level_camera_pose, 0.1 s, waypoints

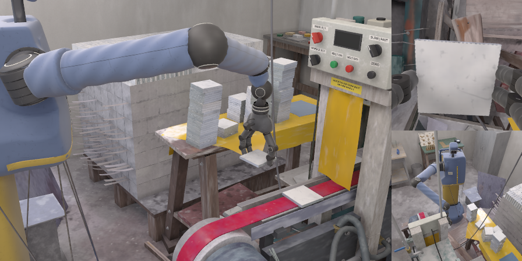R 233 739 1506, 0 100 1, -63 -1 78, 94, tips 0 -60 177, 15 57 178, -15 57 178. Base. Camera 1655, 0 39 92, 100 1 0
R558685626500600501437499578094t500500500i500500500m500500500 B500500500

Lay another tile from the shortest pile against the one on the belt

R558685606498600501439498579080t500519499i500483499m500483499
